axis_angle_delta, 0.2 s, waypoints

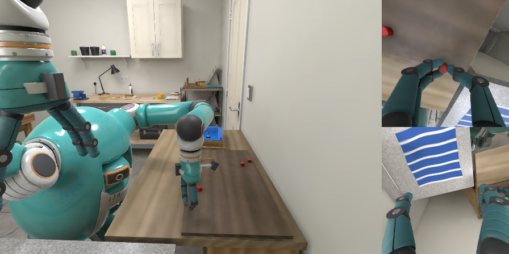R 300 -367 310, 0 0 -100, 0 100 0, 126, tips 0 -75 146, 12 74 147, -12 74 147. L 426 -75 56, 0 -1 -100, 45 -89 0, 5, tips 0 11 144, 12 -12 145, -12 -11 145. Base. Camera 557 -568 454, -24 92 -30, 97 25 0

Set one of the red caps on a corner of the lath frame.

right position: 0.0 0.0 0.1
left position: 0.1 3.3 3.3; rotation: 0.61 -0.64 -0.46 0.4; gripper: 0.0; thumb: 0.0 -1.8 -0.9; index: 0.0 1.6 -0.7; middle: 0.0 1.5 -0.7
base: 0.0 0.0 0.0
